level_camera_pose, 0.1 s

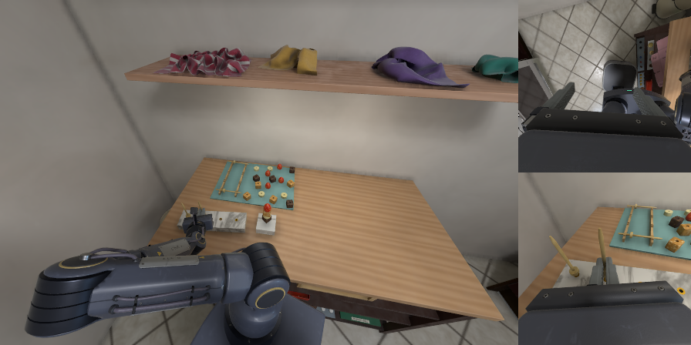R -261 674 454, -17 43 89, 98 0 19, 5. L -466 292 -130, 0 100 0, 44 0 90, 110. Base. Head -64 43. Camera 1576, 0 69 73, 100 0 0
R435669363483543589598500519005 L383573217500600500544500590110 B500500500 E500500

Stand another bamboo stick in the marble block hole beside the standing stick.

R435672363483543589598500519000
